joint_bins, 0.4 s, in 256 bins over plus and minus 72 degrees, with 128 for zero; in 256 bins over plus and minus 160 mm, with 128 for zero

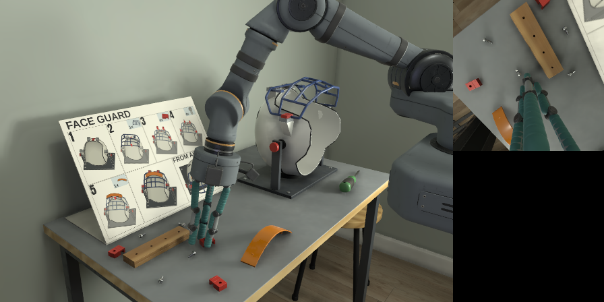R joints 34 -74 56 97 19 19 -86, 511 235 25, 7 22 -97, 98 16 11, 24. Torso joints 718. Camera -15 760 472, 62 -72 -31, -76 -65 0

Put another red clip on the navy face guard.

126 131 121 131 122 132 132 39 128
